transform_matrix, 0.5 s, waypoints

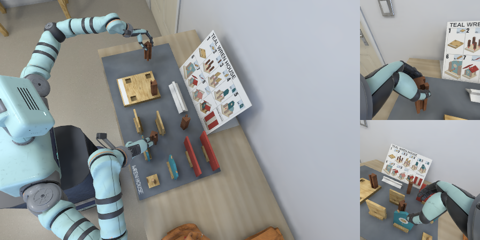R 458 -141 277, 4 45 -89, 100 -8 0, 48, tips 13 9 104, 18 70 105, 4 70 105. L 646 370 150, 33 -58 -75, -85 -53 3, 24, tips 13 -18 105, 18 -54 106, 4 -56 105. Base. Camera 463 -379 1044, 20 33 -92, 94 -34 9
right matrix: 0.075 0.996 0.039 0.458 0.890 -0.084 0.447 -0.141 0.449 0.001 -0.894 0.277; gripper: 0.048; thumb: 0.013 0.009 0.104; index: 0.018 0.070 0.105; middle: 0.004 0.070 0.105
left matrix: 0.413 -0.850 0.326 0.646 -0.626 -0.525 -0.576 0.370 0.661 0.034 -0.749 0.150; gripper: 0.024; thumb: 0.013 -0.018 0.105; index: 0.018 -0.054 0.106; middle: 0.004 -0.056 0.105
base: 0.000 0.000 0.000

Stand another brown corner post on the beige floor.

right thumb: 0.013 0.009 0.105
left matrix: 0.205 -0.977 0.052 0.626 -0.752 -0.191 -0.631 0.300 0.627 0.090 -0.774 0.164; gripper: 0.010; thumb: 0.014 -0.027 0.103; index: 0.018 -0.048 0.104; middle: 0.004 -0.054 0.105
